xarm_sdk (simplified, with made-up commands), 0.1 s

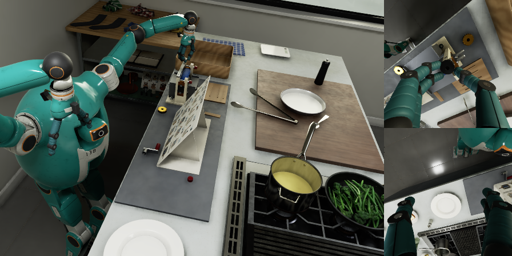R 277 -266 405, 0 0 -100, 0 100 0, 126, tips 0 -75 146, 12 74 147, -12 74 147. L 192 750 212, -1 0 -100, 38 92 0, 21, tips 0 20 147, 12 -21 148, -12 -15 146. Base. Camera 869 -829 1078, -27 73 -62, 90 42 10
right.set_servo_cartesian([277.1, -265.5, 405.3, 179.7, 0.2, 179.9])
right.set_gripper_position(850)
right.move_thumb(0.0, -74.9, 145.6)
right.move_index(11.5, 73.6, 146.7)
right.move_middle(-11.5, 73.6, 146.7)
left.set_servo_cartesian([192.0, 749.6, 212.3, -179.8, -0.4, 157.5])
left.set_gripper_position(144)
left.move_thumb(0.0, 20.4, 146.9)
left.move_index(11.5, -20.8, 148.2)
left.move_middle(-11.5, -15.4, 146.3)
base.move(0.0, 0.0, 0.0)

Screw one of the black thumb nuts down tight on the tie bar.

right.set_servo_cartesian([277.6, -265.0, 405.1, 179.8, 0.1, 179.9])
left.set_servo_cartesian([190.8, 751.4, 211.0, -179.8, -0.7, 157.8])
left.set_gripper_position(133)
left.move_thumb(0.0, 20.1, 146.8)
left.move_index(11.5, -15.2, 146.7)
left.move_middle(-11.5, -15.8, 146.1)
base.move(-0.1, 0.3, 0.0)
